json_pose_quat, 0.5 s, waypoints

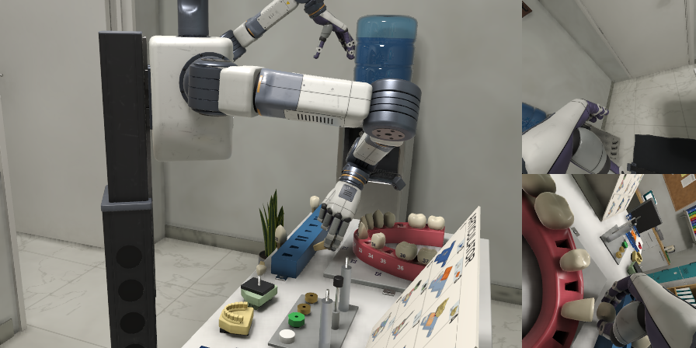R 358 -162 51, -28 16 -95, -50 -87 0, 22, tips 15 28 124, 24 66 125, 6 65 125, -10 41 59, -22 41 52. L 525 361 455, 0 0 -100, -100 0 0, 96, tips 15 12 123, 21 -106 124, 4 -106 125, -13 -107 122, -28 -104 102. Base. Camera -59 -1246 534, 21 94 -27, 98 -21 2
{"right": {"position": [0.358, -0.162, 0.051], "rotation": [0.043, -0.954, 0.253, 0.156], "gripper": 0.022, "thumb": [0.015, 0.028, 0.124], "index": [0.024, 0.066, 0.125], "middle": [0.006, 0.065, 0.125], "ring": [-0.010, 0.041, 0.059], "little": [-0.022, 0.041, 0.052]}, "left": {"position": [0.525, 0.361, 0.455], "rotation": [0.000, 0.707, -0.707, 0.000], "gripper": 0.096, "thumb": [0.015, 0.012, 0.123], "index": [0.021, -0.106, 0.124], "middle": [0.004, -0.106, 0.125], "ring": [-0.013, -0.107, 0.122], "little": [-0.028, -0.104, 0.102]}, "base": [0.000, 0.000, 0.000]}

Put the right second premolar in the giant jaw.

{"right": {"position": [0.358, -0.162, 0.063], "gripper": 0.008, "thumb": [0.016, 0.035, 0.123], "index": [0.023, 0.062, 0.125], "middle": [0.006, 0.061, 0.124], "ring": [-0.010, 0.042, 0.058], "little": [-0.021, 0.041, 0.052]}}
